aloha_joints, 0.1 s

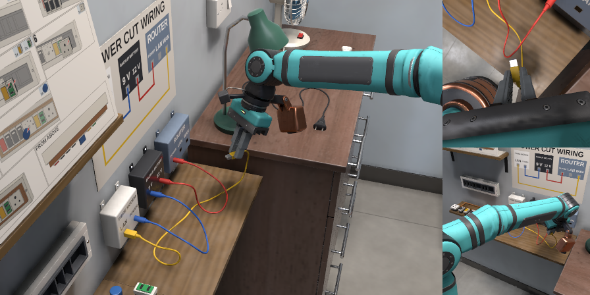R joints 18 1 104 23 69 101, 683 -115 142, 22 31 -92, 81 -59 -1, 14. Base. Camera 311 923 921, 30 -76 -57, -93 -37 0
[0.312, 0.023, 1.818, 0.403, 1.205, 1.763, 0.13, 0.000, 0.000, 0.000]

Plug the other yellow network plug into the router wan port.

[0.308, 0.031, 1.819, 0.340, 1.036, 2.180, 0.07, 0.000, 0.000, 0.000]
